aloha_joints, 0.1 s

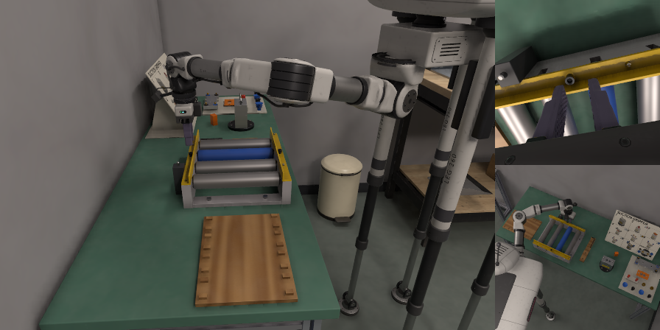R joints -22 105 95 84 74 87 -48, 779 -197 134, -1 1 -100, -21 -98 0, 26. Torso joints 596. Base. Camera 846 779 553, -22 -86 -47, -97 25 -1
[-0.385, 1.835, 1.660, 1.463, 1.289, 1.526, -0.846, 0.24, 0.596, 0.000, 0.000, 0.000]

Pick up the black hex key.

[-0.263, 1.830, 1.664, 1.374, 1.238, 1.584, -0.881, 0.24, 0.596, 0.000, 0.000, 0.000]
